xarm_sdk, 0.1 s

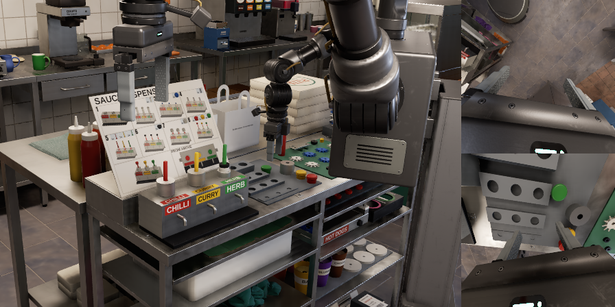R 386 -485 103, 0 0 -100, -14 -99 0, 69. L 386 501 523, 0 0 -100, 0 100 0, 110. Base. Camera 23 1252 746, 27 -90 -34, -95 -30 3
right.set_servo_cartesian([385.9, -485.5, 102.7, 180.0, 0.0, -7.9])
right.set_gripper_position(534)
left.set_servo_cartesian([386.4, 501.1, 523.2, -179.9, 0.0, -180.0])
left.set_gripper_position(850)
base.move(0.0, 0.0, 0.0)

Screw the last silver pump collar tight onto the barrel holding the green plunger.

right.set_servo_cartesian([369.9, -545.7, 82.5, 180.0, 0.0, 15.1])
left.set_servo_cartesian([386.7, 500.9, 523.0, -180.0, 0.0, -180.1])
